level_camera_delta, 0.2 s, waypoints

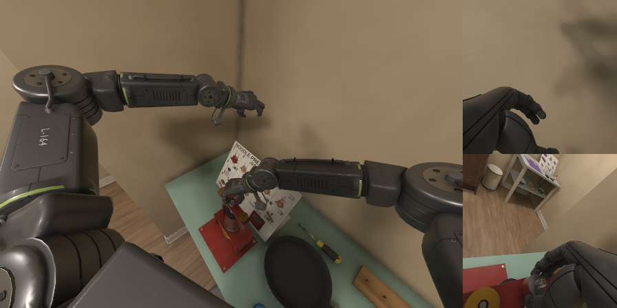R 6 508 275, 1 100 1, -97 1 22, 21, tips 12 22 104, 21 56 106, 6 56 105, -8 34 51, -17 33 46. L 73 292 508, 27 79 55, -96 28 8, 41, tips 12 -13 105, 20 -66 106, 5 -66 105, -8 -34 55, -18 -33 50. Base. Camera 800, 0 70 71, 100 0 0

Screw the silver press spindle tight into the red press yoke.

R499501499499549502485t503516496i498490497m499492497r500500499l500500498 L500501501500500500499t500500500i500500500m500500500r500500500l500500500 B500500500
